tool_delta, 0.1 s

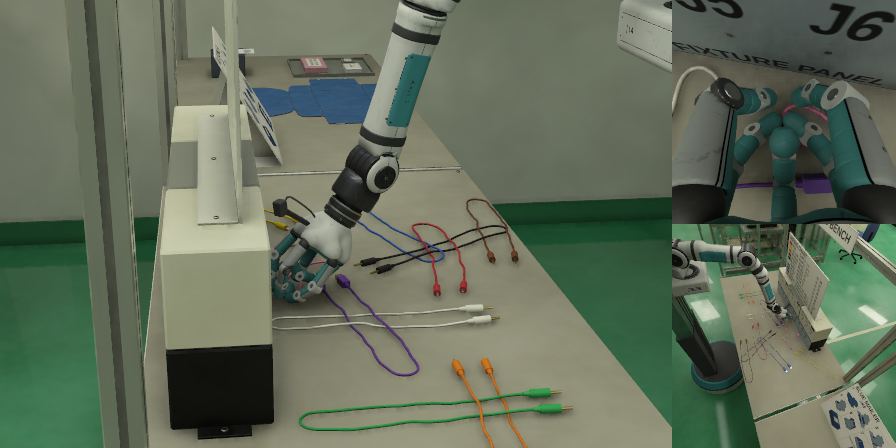R -77 702 1554, -55 82 -17, 46 47 76, 19, tips 0 -24 146, 24 -8 147, 4 5 142, 13 -17 93, -9 -3 144. Base. Camera 716, 0 35 94, 100 0 0

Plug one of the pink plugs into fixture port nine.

R500500500500500500497t500501500i499500500m496497496r500500500l506503497 B500500500
